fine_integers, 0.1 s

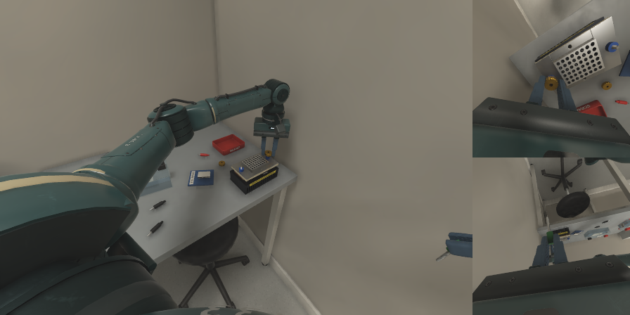R 409 -147 190, 21 67 -71, -95 32 2, 10. L 587 260 94, 0 -1 -100, -45 89 -1, 25. Base. Head 36 37. Camera 100 51 457, 65 47 -60, 58 -81 0
40923,-14652,19036,-14266,19965,6041,1020,58656,25970,9410,-7342,30528,-124,2478,0,0,0,6230,6432

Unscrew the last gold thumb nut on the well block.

40908,-14657,19040,-14266,19961,6040,36,58658,25977,9505,-15262,27507,-163,1882,-4,-22,2,6224,6434
